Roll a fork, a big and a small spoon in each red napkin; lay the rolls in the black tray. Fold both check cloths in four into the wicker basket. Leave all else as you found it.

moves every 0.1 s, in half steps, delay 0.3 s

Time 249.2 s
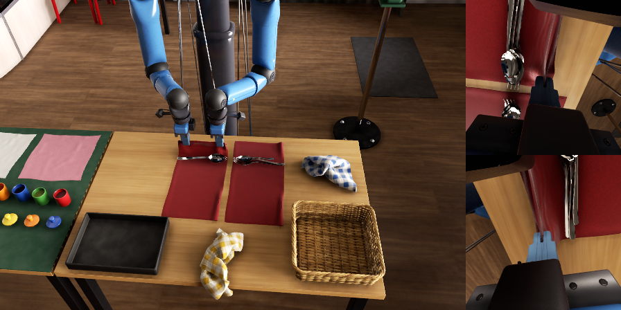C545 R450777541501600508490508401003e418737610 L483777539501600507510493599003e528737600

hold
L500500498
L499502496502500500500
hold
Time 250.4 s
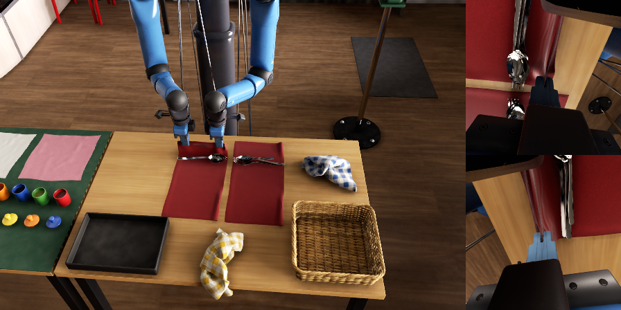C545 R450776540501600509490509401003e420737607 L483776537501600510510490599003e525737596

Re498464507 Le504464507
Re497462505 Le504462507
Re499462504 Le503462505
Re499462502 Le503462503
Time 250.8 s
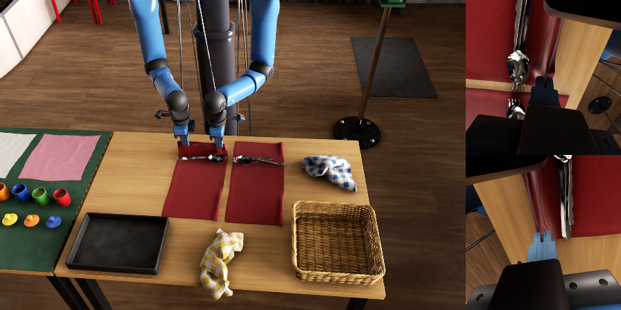C545 R450776540501600510490510401003e419731608 L483776537501600510510490599003e526731597

Re499466502 L500498500e503466503
R500498500e500472502 Le503472503
Re500478500 Le500478502
R500498500
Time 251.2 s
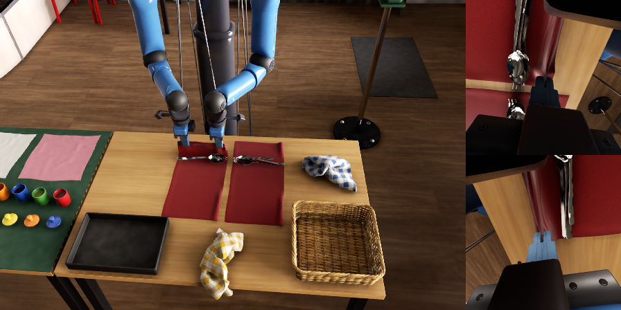C545 R450777540501600510490510401003e419722608 L483777537501599510510490599003e526722598

Re500492500 Le500492502
hold
hold
hold
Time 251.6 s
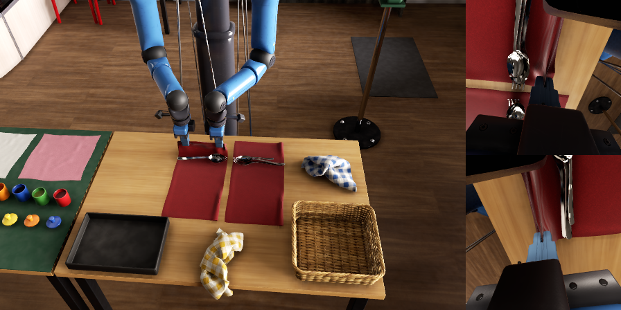C545 R450777540501600510490510401003e419717609 L483777537501600510510490599003e526717598

hold
R499496494504500499500 L501496496504500499500
R499494486508500498500 L501494487506500499500
R499492480512500499500 L499492480510500500500
R498490474515500501500 L498490476514500499500
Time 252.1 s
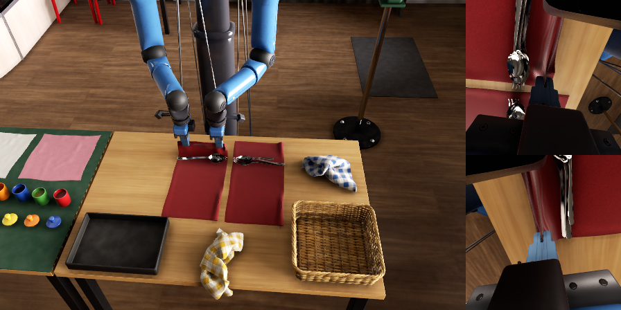C545 R450776540501600509490510401003e419717609 L483776537501600510510490599003e526717598

R497490470516500500500 L499490471516498498500
R497494472516500498500 L499494471516498498500
R497498472516500498500 L498498474516500498500
R497502472516500498500 L498502474516500498500
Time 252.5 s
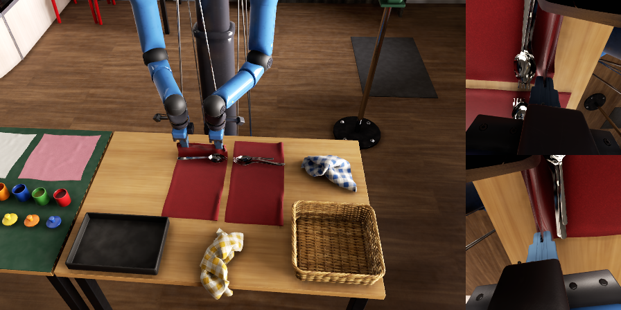C545 R449775536502598518490518402003e421717601 L482775533501598517510483598003e523717592

R497506472514500499500 L500506473514500499500
R497508472512500499500 L500508473514500499500
R498508474513500501500 L499508478512500499500
R499506478510500500500 L500506482510500498500
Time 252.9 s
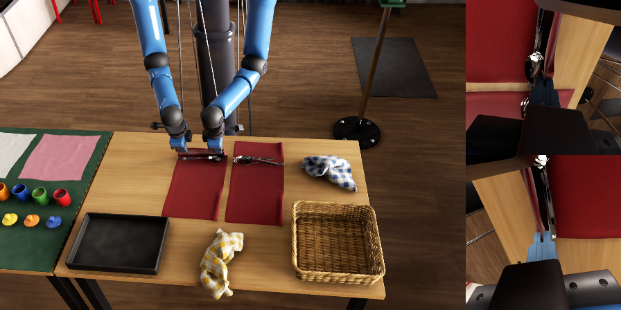C545 R448775530503595530491530405003e424715589 L482774527503595530508470595003e517715580

R499504486506500501500 L499504486506500499500
R498502492504500501500 L500502492504502499500
R499500496
L500500500
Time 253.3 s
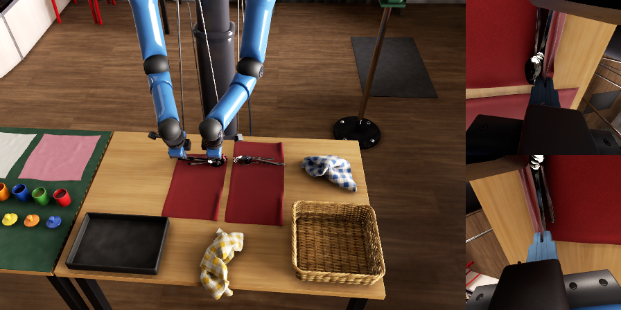C545 R448777523504592540491540409003e427711577 L481777521504592539508461592003e513711569

hold
hold
hold
R499508494 L501506494
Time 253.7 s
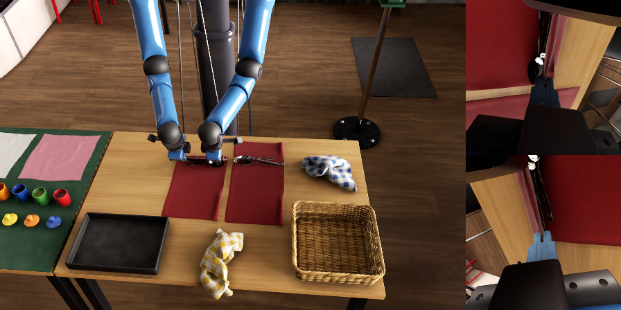C545 R448777523504591541491541409003e427710575 L481777520504591540509460591003e512711568

R499516488500500500511 L501512485500500500513
R498516484 L500514482
R497516480498500500515 L500514482500500500515
R497514480 L499514480498500500500
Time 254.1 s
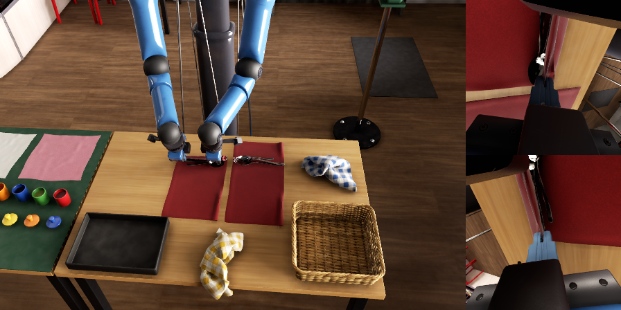C545 R448778522504591541491541409003e427710573 L481778520504591540509460591003e512710567

R500512482498500499500 L498510482496500501500
R499506488 L498506490
R501502494498500500500 L499502494
R500502490496498501500 L500502490498500500500
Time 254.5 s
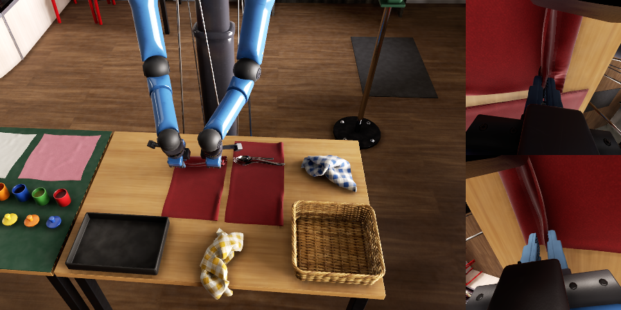C545 R447781518504591541491541409018e428708570 L481781516504592540509460591015e511709563

R500506482496498501500 L500504482496500501500
R498506476496500501503 L499506478496500501500
R498504476496502499500 L498504476496500499503
R498504474494500499500 L498504474494500499500
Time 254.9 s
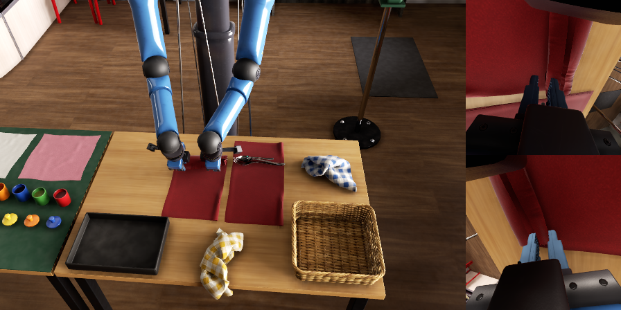C545 R447783515504592538492539408018e428706567 L481782513504592538509462592018e510707561

R498502476494500501506 L498502476494500501506
R499492478490500500500 L498492476490500500500
R498480476486500501507 L498482476486500501511
R496468468480500503500 L498470466480500503500
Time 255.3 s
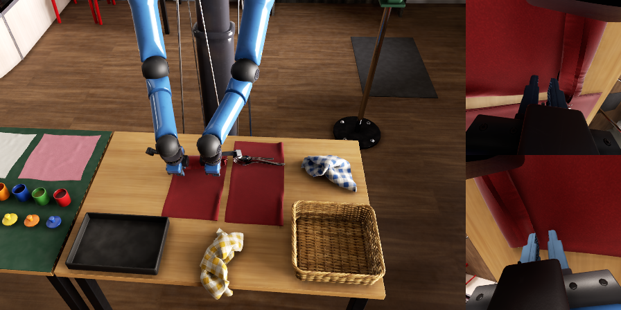C545 R447784510504593536491536407018e428705564 L480783508504593535509465593018e509706558

R497458455476500502504 L498460449476500502504
R496458441476500502500 L497460437478500501500
R495460429480500501503 L495462429482500500503
R494464423486500501500 L494464423484500500500
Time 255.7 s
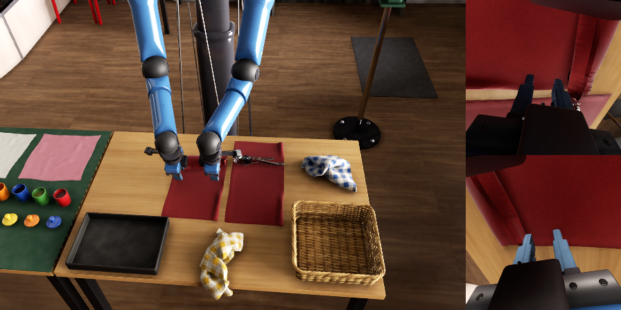C545 R446780504503597525491526404031e428705565 L480779501502597525509475596031e509706558

R494468423490500500500 L494468423488500501500
R494468425490500500500 L496468423490500500500
R495468427490500500504 L496468425490500500504
R495472435490500500500 L495472435490500500500
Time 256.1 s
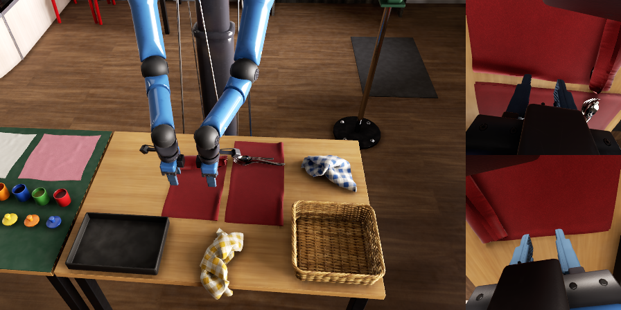C545 R444770487501600510491510401038e429701558 L478770484501600509510491599038e507701551

R496476448492500502500 L496476448492500502500
R497482462494500501500 L497482462494500501500
R498486474 L498486474
R499494488 L499492488
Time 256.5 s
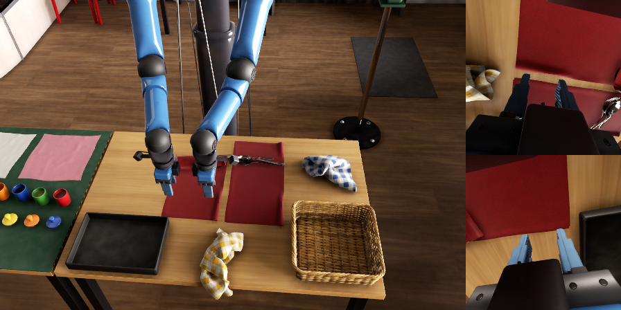C545 R443765473501600503491503400042e429694549 L477764470501600503510497600042e505695542

hold
hold
hold
R500504502 L500504502
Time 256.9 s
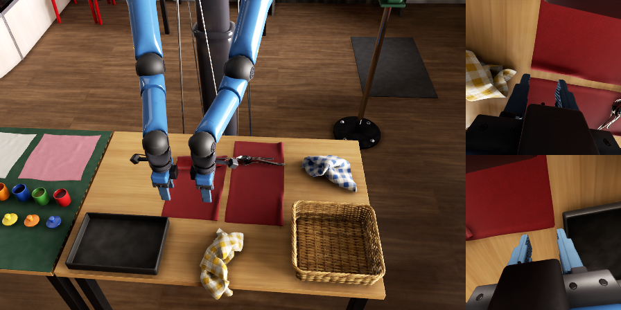C545 R442762466500600501491501400042e429690544 L476761463500600500510500600042e504690537

R500516500e499518502 L500516500e500516502
R500530500e499536502 L500532500e500536502
R500544500e500546502 L500544500e500544500
R500552498e500542500 L500552500e500542500
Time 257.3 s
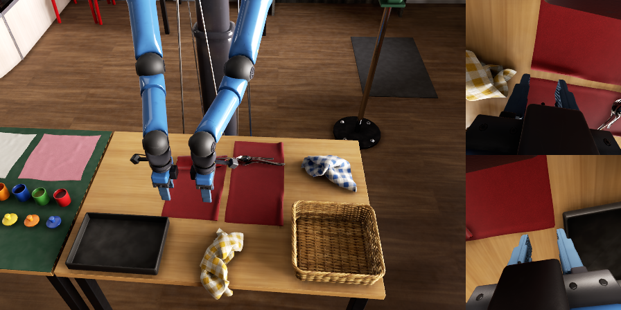C545 R442762467500600501491501400042e429690544 L476762463500600500510500600042e504690537

R500550500e500542500 L500550500e500542500
R500546500e500542500 L500546500e500542500
R500542502e500544502 L500542500e500542500
R500536500e499544502 L500536500e500544502
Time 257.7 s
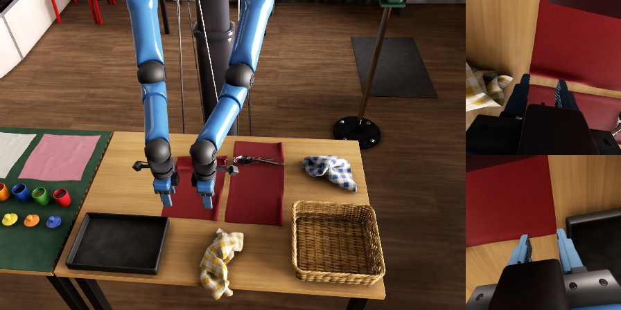C545 R442772467500600501491501400042e429698544 L476771463500600500510500600042e504699537

R500524500e499542504 L500524500e501542504
R500510500
hold
hold
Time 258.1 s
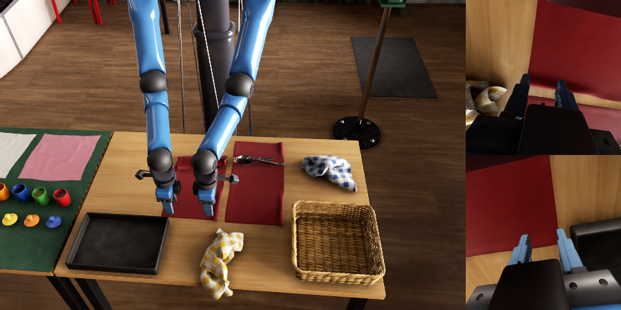C545 R442781467500600501491501400042e429708544 L476781463500600500510500600042e504709537

hold
hold
R500506502 L500506500
R500510502498500500500 L498512500
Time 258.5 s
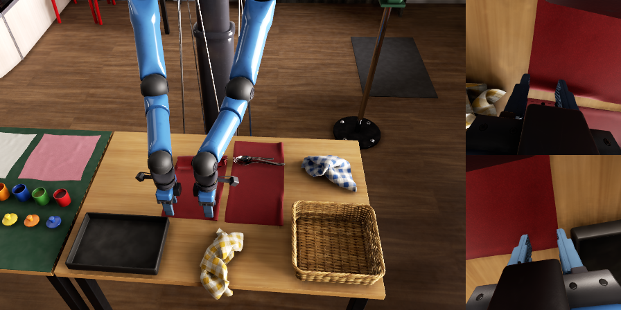C545 R442783467500600501491501400042e429711544 L476782463500600500510500600042e504711537

R501514504 L498516500
R501514504498500500497 L498516500498500500497
R500512502 L499514502
R500508502 L499510502
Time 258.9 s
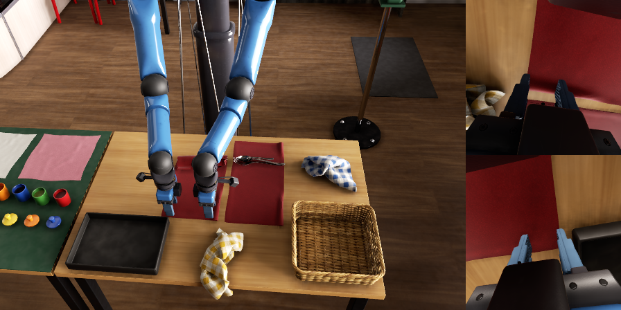C545 R442784467500600500491500400042e429711544 L476784463500600500510500600042e504711537

hold
hold
hold
hold
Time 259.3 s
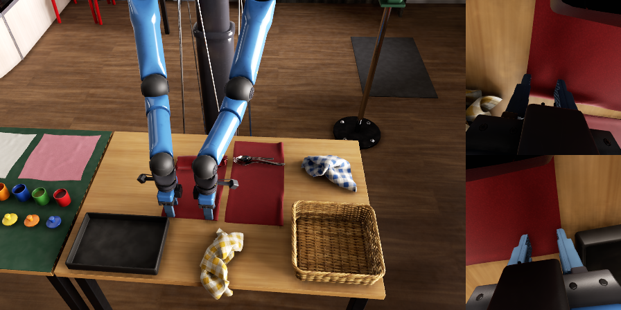C545 R442787467500600499491499400042e430711545 L476787464500600499510501600039e503711537

hold
R500500500 L500502500
R500504500 L500504500
R500506500 L500506500
R500506500 L500506500
R500506502500500500494 L500508502500500500495
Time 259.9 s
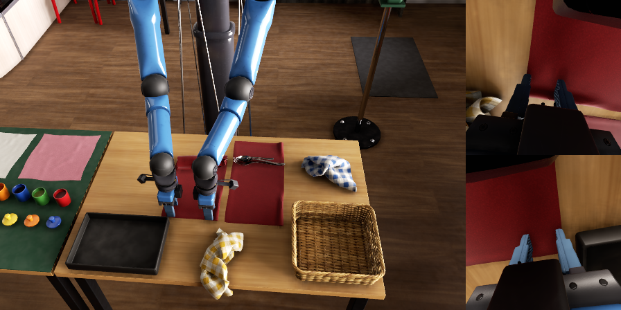C545 R442787467500600499491499400039e430711545 L476787463500600500510501600039e503711537

R499506504 L501508504
R499506506502500500490 L501508506502500500490
R499508506502500500490 L500508508502500500490
R500508508500500500490 L500508510500500500490
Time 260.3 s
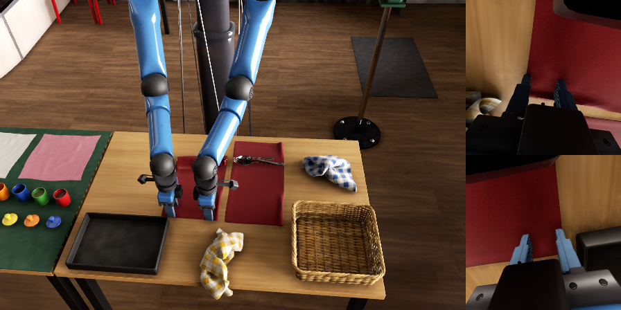C545 R443787468500600499491499400038e430711545 L476788463500600499510501600039e503710536

R500506510500500500490 L502508510500500500490
R500506510502500500490 L502508510502500500490
R499506506 L502508508502500500494
R499508506502500500492 L500510508502500500491
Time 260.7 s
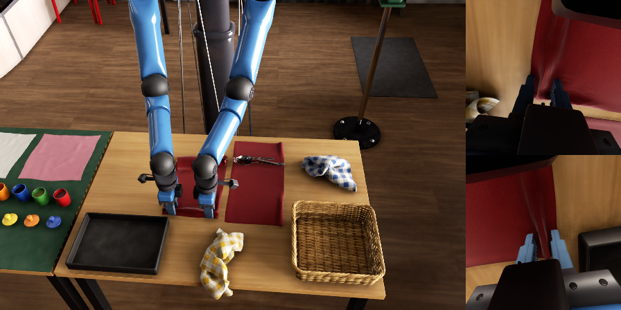C545 R443787469500600499491499400019e429713547 L476788465500600499510501600019e504712538

R500508508 L500510508
R500510510 L502510510502500500495
R500510510 L502508510
L502508510
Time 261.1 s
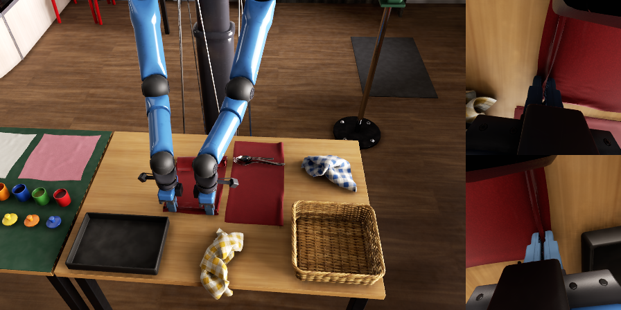C545 R443787470500600499491499400008e429714547 L476788466500600499510501600009e504713539

R499508506 L501510506
hold
hold
L501508504
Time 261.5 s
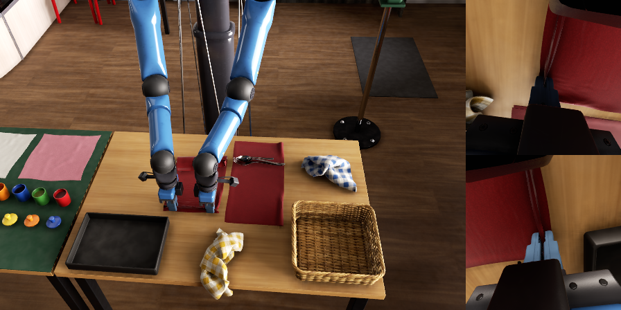C545 R443787471500600499491499400008e429715548 L476788467500600499510501600003e504714540

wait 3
R499506504 L501506504
R500496508 L500496510
R499480515 L502480516
R502460524498500500500 L502462524
R503450536 L503450536498500500500
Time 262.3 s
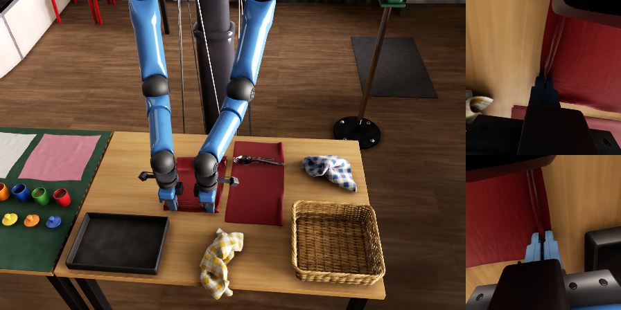C545 R443787471500600499491499400008e429715549 L476787467500600499510501600003e504714541

R503452547496500501500 L503452549496500501500
R504458552496500501500 L502458553496500499500
R505468554496500501500 L503466555496500499500
R503472557496500501500 L505472556494500501500
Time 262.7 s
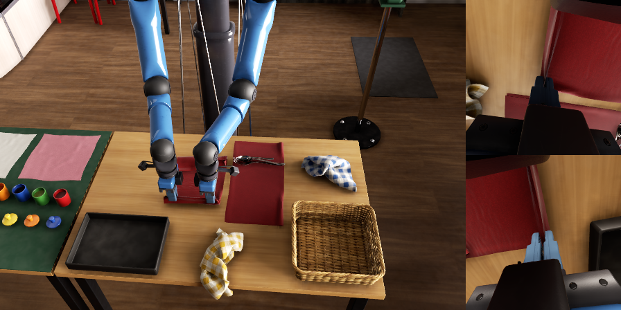C545 R443779477500600498491498400008e429720555 L477779473500600498510502600003e506720547

R504476561496500501500 L504476561494500501500
R505480563494500501500 L505480563496500499500
R503484563494500499500 L505484563496500499500
R505488563494500499500 L503486563494500499500
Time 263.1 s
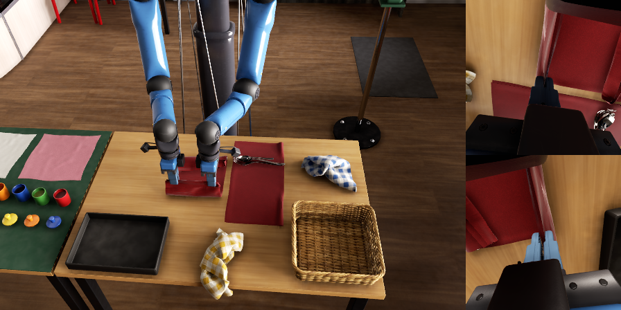C545 R445771491500600494491494401008e428729571 L478771488499600493509507599003e511730563

R505490563494500501500 L505488563494500499500
R505490563494500501500 L505490565494500501500
R505492565494500501500 L505492565494500501500
R505494565496500499500 L503494565494500501500
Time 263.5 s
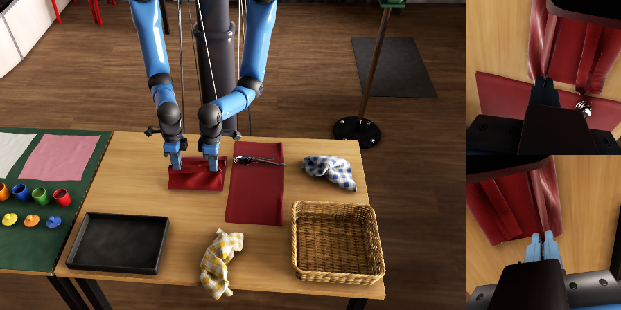C545 R446768503499599489491489401008e426734582 L479768500499599489509511599003e514733572

R505496565496500499500 L503498565494500499500
R503500563494500501500 L505500563496500499500
R503502563494500501500 L505502563496500501500
R505504565496500499500 L505504565496500501500
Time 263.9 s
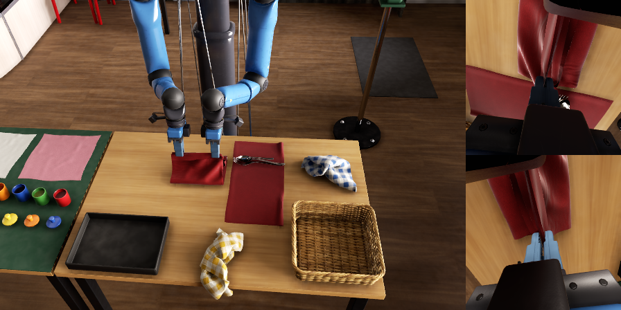C545 R448766520499599484491483402008e422737599 L481766516498599483509517598003e521737589

R505506565496500499500 L505506565496500501500
R505510565 L503508563496500501500
R505514563498500500500 L503512565
R505516563 L505516565
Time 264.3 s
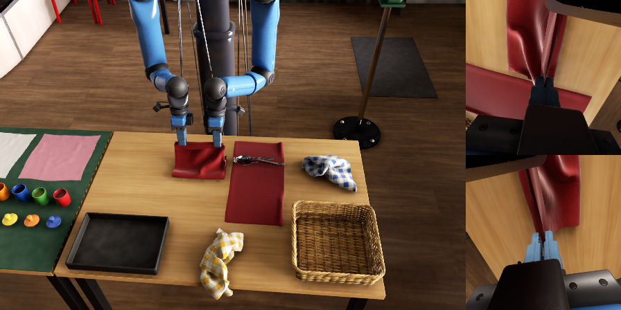C545 R449767534498598479491479403008e416738613 L482767531498598480509520597003e529738601

R505518563 L505520563
R504520561502500500500 L504520561
R503520555 L503520555502500500500
R503516545502500500500 L503516545
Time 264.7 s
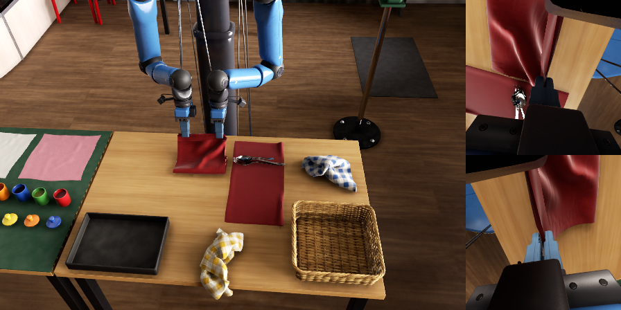C545 R450770546498598478491478403008e410736622 L483770543498598479509521597003e537736609

R504512532 L502512533
R503508520502500500500 L501508522
R500504510
hold
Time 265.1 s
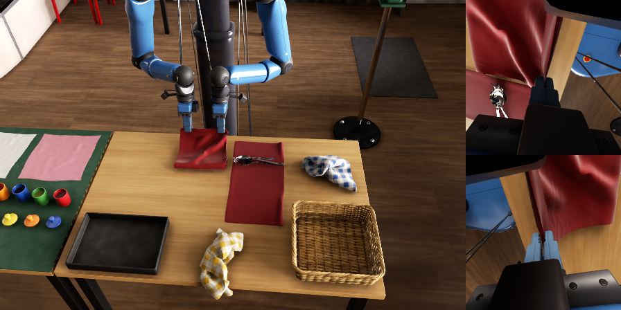C545 R451774558498598479491479403008e400733629 L484774555498598479509521597003e548734614

L500500500
hold
R500500502 L500500502502500500500
R502502508504500499500 L501502506504500499500
R501504514508500500500 L501506512506500501500
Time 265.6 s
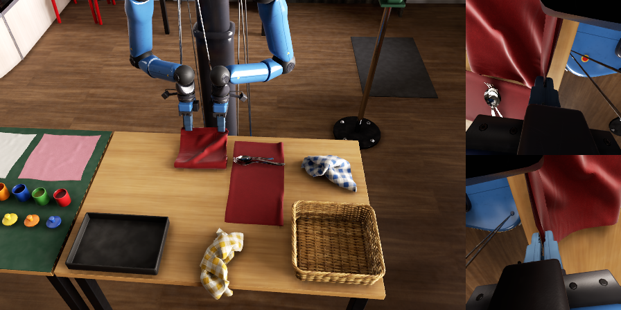C545 R451774559498598480490480403008e400733629 L484774556498598479509521597003e549733614

R501508522510500500500 L501508520510500500500
R503512528514500499500 L504512526514500499500
R503516528516500498500 L502516526516500498500
R502518524514500499500 L501518522514500499500
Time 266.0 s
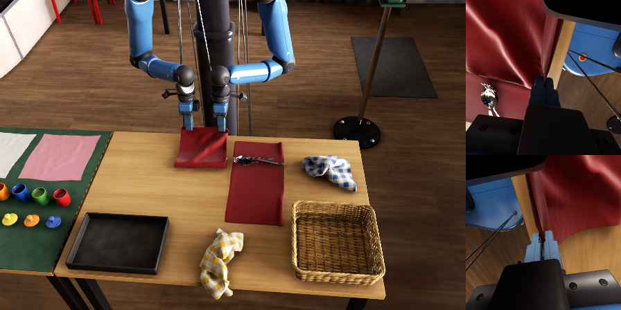C545 R452775562498599484490483402008e399733629 L485775558498599483509517598003e549733614

R501518520512500499500 L502518518512500499500
R502516516510500500500 L501516514512500499500
R501512512508500500500 L500512510508500500500
R500508508 L499508506504500501500
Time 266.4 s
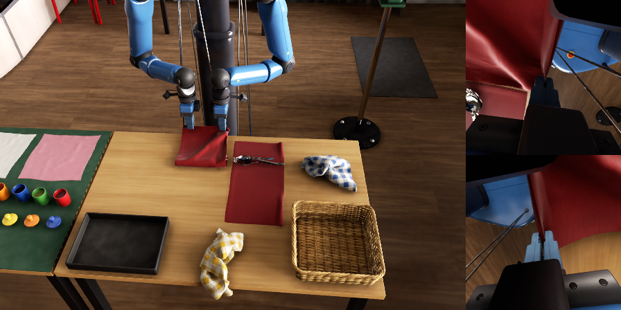C545 R452778567500600493490493401008e400733630 L485778563500600493509507599003e549733614

R501504504502500500500 L501504504
hold
hold
hold
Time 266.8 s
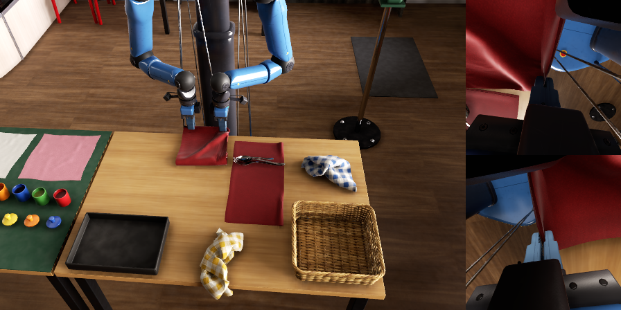C545 R452781570500600499490499400008e400733630 L485781565500600499509501600003e548734615

hold
R500498500500500500520 L500500500500500500526
hold
R500500500
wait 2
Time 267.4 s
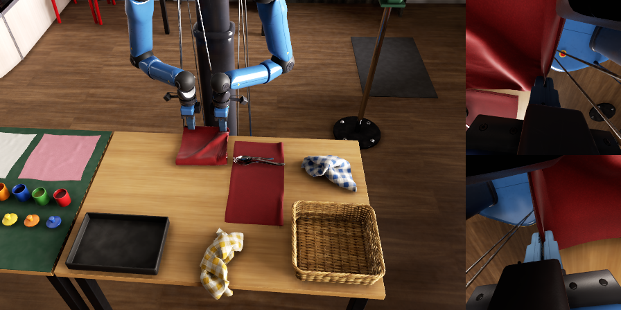C545 R452781570500600500490500400008e400733630 L485782566500600499509501600003e548733615

hold
hold
hold
hold
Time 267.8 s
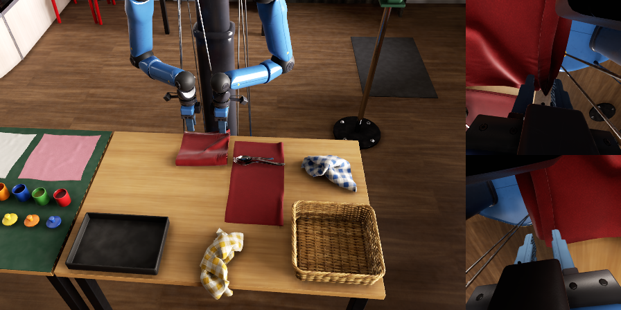C545 R452782570500600500490500400028e400733630 L485782566500600500509501600029e548733615

hold
hold
hold
hold
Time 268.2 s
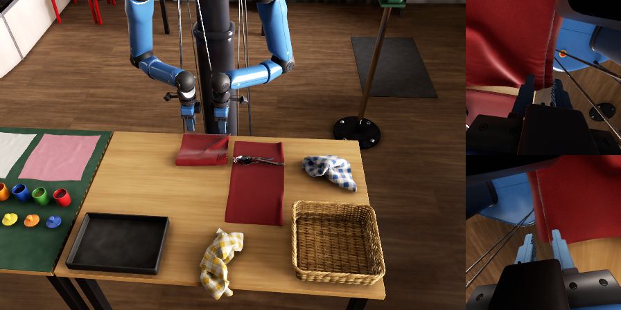C545 R452782570500600500490500400028e400733630 L485782566500600500509501600029e548733615

hold
hold
hold
hold
